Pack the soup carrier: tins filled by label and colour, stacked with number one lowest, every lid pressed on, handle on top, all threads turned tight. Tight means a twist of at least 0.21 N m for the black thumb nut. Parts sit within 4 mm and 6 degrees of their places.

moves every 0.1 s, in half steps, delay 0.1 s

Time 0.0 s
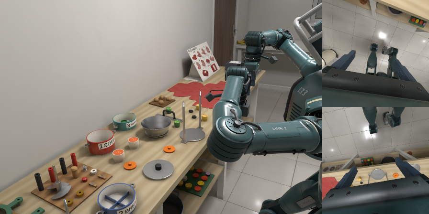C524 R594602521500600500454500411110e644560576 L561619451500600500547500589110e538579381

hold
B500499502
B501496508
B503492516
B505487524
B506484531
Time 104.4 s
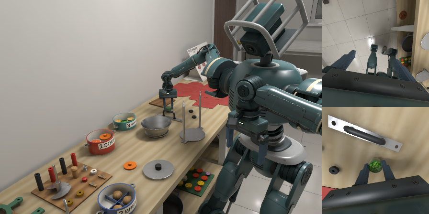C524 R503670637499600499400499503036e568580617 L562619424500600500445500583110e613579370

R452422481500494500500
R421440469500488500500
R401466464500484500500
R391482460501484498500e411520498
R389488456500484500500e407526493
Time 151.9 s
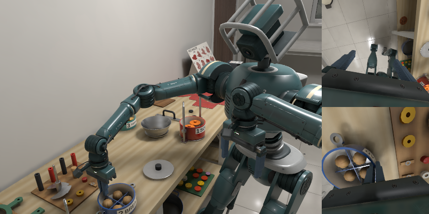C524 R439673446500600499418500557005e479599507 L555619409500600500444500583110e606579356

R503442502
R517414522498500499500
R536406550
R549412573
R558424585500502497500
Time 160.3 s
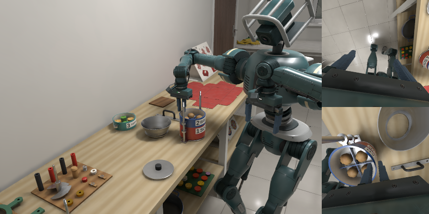C524 R521647573500600498420501560018e543593646 L590619467500600500445500583110e641579414

R458480512501552498500
R452504513501562498500
R448516515500566500500
R446518514502566501500
R446516514502566501500
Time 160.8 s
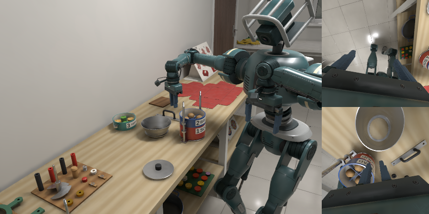C524 R510642576500600497458502591024e542592646 L590619467500600500445500583110e641579414

R446516514500566500500
R447516516500564500500
R447516516502566501500
R445516515502566501500
R446516514500566500500
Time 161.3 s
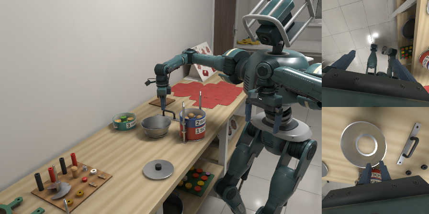C524 R496647580499600498519502598024e539592643 L590619467500600500445500583110e641579414

R448516515500566500500
R448516515500566500500e483492483
R445516515500566500500e479490481 Le502496501
R447518516502566501500
R447516516502566501500
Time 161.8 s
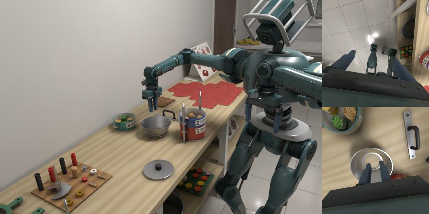C524 R480652584499600499576501564024e533590637 L590619467500600500445500583110e641579414

R448516515500566500500
R448516515500566500500
R448516515500566500500
R446514514500564500500
R446516514500564500500
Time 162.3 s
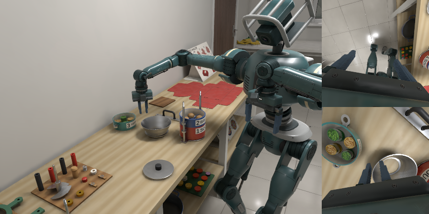C524 R467655588500600499599500514024e528590632 L590619467500600500445500583110e641579414

R448516515500566503500
R452514513500560503500
R463510511500546500500e481500467
R475508507500532500500e487496476
R488502504
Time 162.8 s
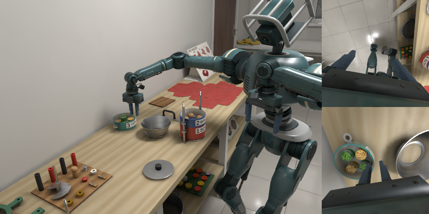C524 R454659591500600499592500460024e522591622 L590619467500600500445500583110e641579414

hold
hold
R499500502500500500500
hold
hold
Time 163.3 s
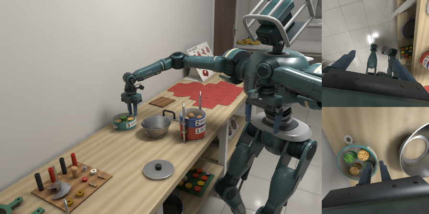C524 R452659592499600499589500454024e521591621 L590619467500600500445500583110e641579414

R501520496
R500540493
R499548494
R498544499
R500538500
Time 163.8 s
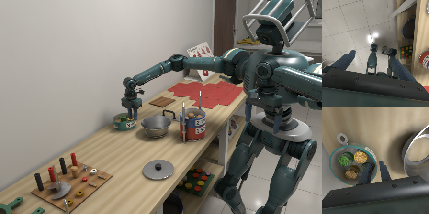C524 R452667591500600499589500454024e520593619 L590619467500600500445500583110e641579414

R500528500
R500516500
hold
hold
R500498500500500500476
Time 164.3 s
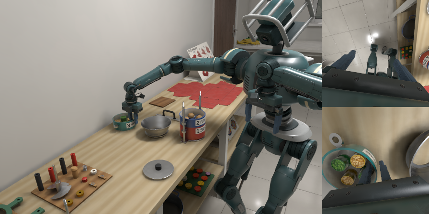C524 R452673591500600499589500454024e519596618 L590619467500600500445500583110e641578414

hold
hold
hold
hold
hold
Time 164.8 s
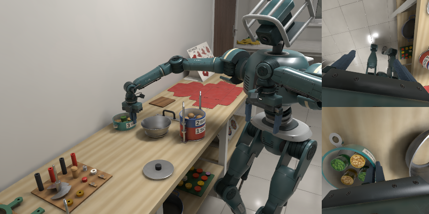C524 R452672591500600499589500454005e519596618 L590619467500600500445500583110e641578414

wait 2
R500472500
R503442500500498500500
R517416493499482502500
R537408489500466503500
R554414486500450503500
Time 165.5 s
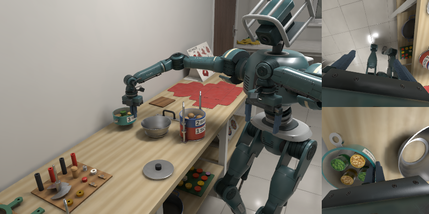C524 R455660590500600499592499462005e521592621 L590619467500600500445500583110e641579414

R565426485500438500500
R572430482500434500500
R570430481500434500500
R570432481500434500500
R572432482500434500500
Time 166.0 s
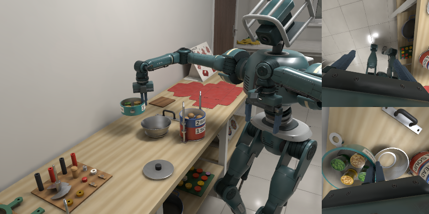C524 R475639585500600499597500524005e531588635 L590619467500600500445500583110e641578414

R572430482500434500500
R570430481499432502500
R570434481499432502500
R567440481500434500500
R564444482500434500500
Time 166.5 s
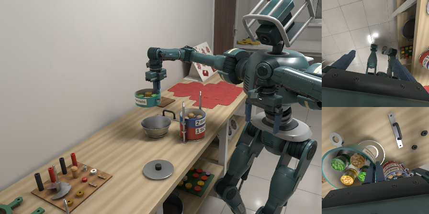C524 R492623582500600500570500572005e535588640 L590619467500600500445500583110e641578414

R562450482499434502500
R560458481497432500500
R554466482498432499500
R548476485498434499500
R539482486498436499500e505492503
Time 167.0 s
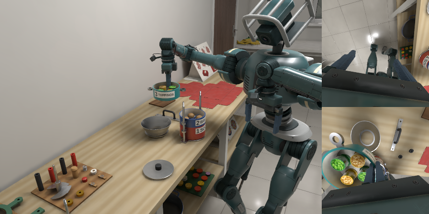C524 R507612577500600500514500599005e536587641 L590619467500600500445500583110e641578414

R535486488497436500500e505492503
R532490489497436500500
R530496489498436499500
R530498489498434499500
R528500488498436499500
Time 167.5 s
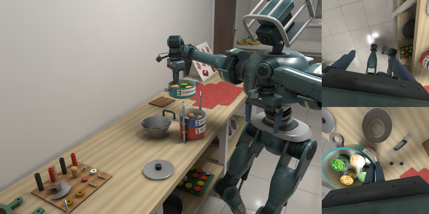C524 R516610574499600500455500589005e537585641 L590619467500600500445500583110e641579414

R525504488498440499500
R520504492498450499500
R513502495498464499500
R507500497498482499500
R504500498498494499500
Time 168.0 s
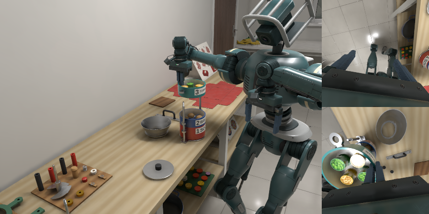C524 R522612572499600500420499560005e536585640 L590619467500600500445500583110e641579414

hold
R500498500
R500500500
R499518502497500498500
R499538504
R499548504
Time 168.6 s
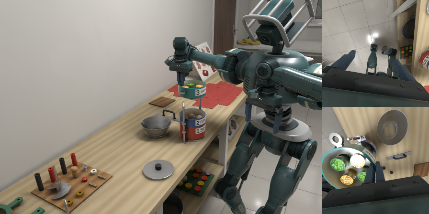C524 R522613572499600499419500559005e537586641 L590619467500600500445500583110e641579414

R502546501
R501536498
R503526500
R502514501
hold
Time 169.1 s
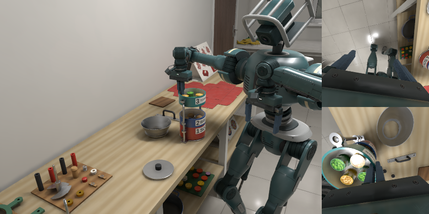C524 R522625573500600499419500559005e540590644 L590619467500600500445500583110e641579414

hold
hold
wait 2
R500496497
hold
hold
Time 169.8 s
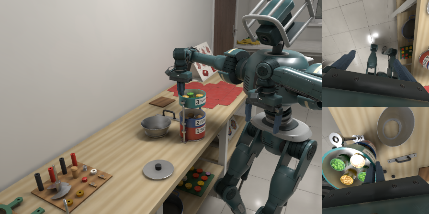C524 R521625572500600499419500559005e540590644 L590619467500600500445500583110e641579414

hold
R503516500498498499500
R503534500
R503548500
R501550498498500496500
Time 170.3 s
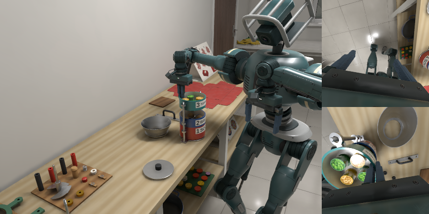C524 R522632572499600499419500558005e541591645 L590619467500600500445500583110e641579414

R501542498
R502532501
R502524501498500499500
R503516500
R501508498
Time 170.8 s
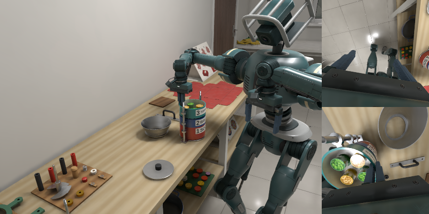C524 R522641572500600498419501559005e542592646 L590619467500600500445500583110e641579414

hold
hold
R500498500
hold
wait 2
R500500500500500500513
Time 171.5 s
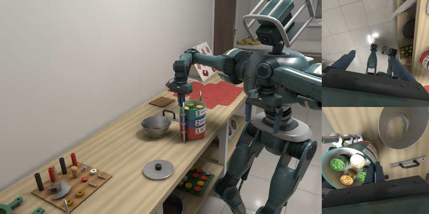C524 R522641572500600498419502559005e542592646 L590619467500600500445500583110e641579414

hold
hold
hold
R500492500
R501470498
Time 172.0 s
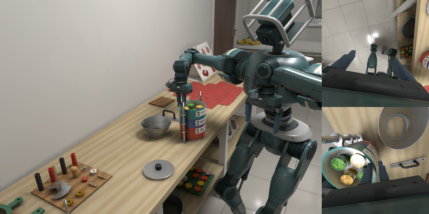C524 R522641572501600498419502559018e542592646 L590619467500600500445500583110e641579414

R496448492
R484434474498502499500
R466446451498504499526
R450482428501504498500
R442516412503504500500
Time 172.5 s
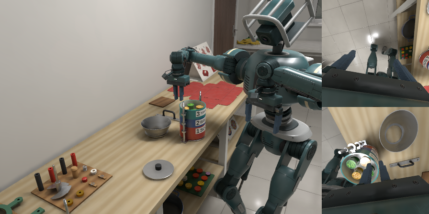C524 R515628563501600497420502560030e532587636 L590619467500600500445500583110e641579414

R442532402502504501500e436480413
R446536403499506502500
R452538402499506502500
R457544401502506501500
R461548399500508503500
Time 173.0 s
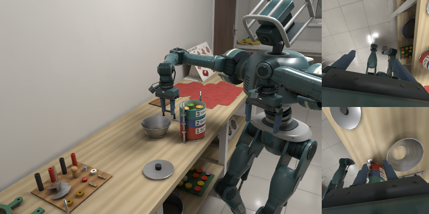C524 R501638536501600499423502564044e517585610 L590619467500600500445500583110e641579414

R467550401499508502500
R472552402499506502500
R477556401499506502500
R480558400500508503500e495522393
R480558400500508503500e503524392
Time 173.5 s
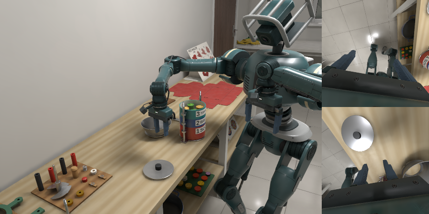C524 R494651509501600499428501569044e512590583 L590619467500600500445500583110e641578414

R482558401499506502500e511526388
R483554410499506502500e520532399
R485540431499506502500
R490526456
R494514481
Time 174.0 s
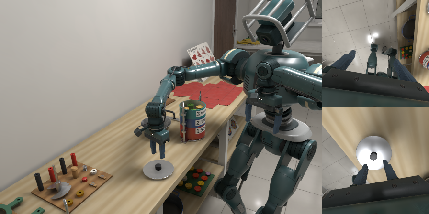C524 R491662489501600499432501573044e515596561 L590619467500600500445500583110e641579414

hold
R500500500
hold
R500508500
R499528502502500501500
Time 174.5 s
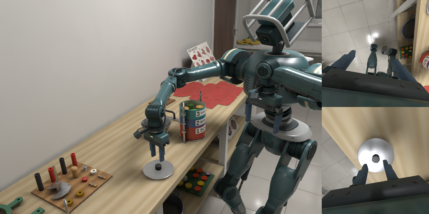C524 R490664488500600499432501573044e516597558 L590619467500600500445500583110e641579414

R499544502
R500544500
R500538500
R500534500
R500528500
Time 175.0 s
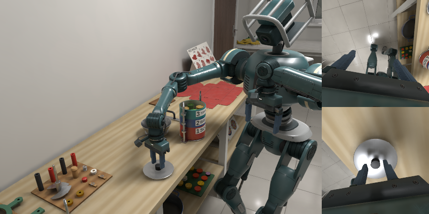C524 R490674488500600500432500573044e518602556 L590619467500600500445500583110e641579414

hold
R500504500
R500498500500500500475
R500500500
hold
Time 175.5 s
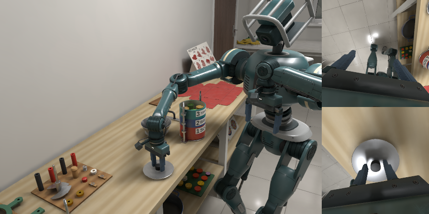C524 R490677488500600500432500573034e518604556 L590619467500600500445500583110e641579414

hold
hold
hold
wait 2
R500476500
R502450501
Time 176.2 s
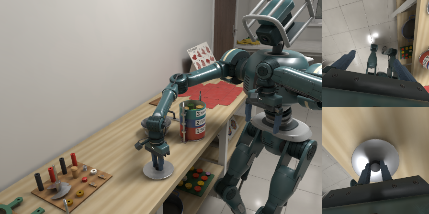C524 R490676488500600500432500573027e518604556 L590619467500600500445500583110e641579414

R505420506500504500500
R513402516500506500500
R521396529500510500500
R531398539498512499500
R535404544500514497500
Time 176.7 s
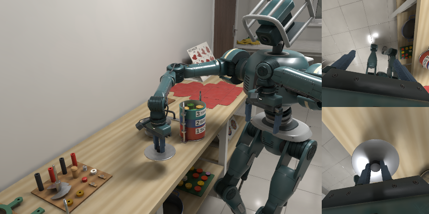C524 R495651494499600499437501577027e514590567 L590619467500600500445500583110e641579414

R535404544501514498500
R535402544501516498500
R533402543500516500500
R533404543500514500500e504452542
R533408540501512498500e508452537
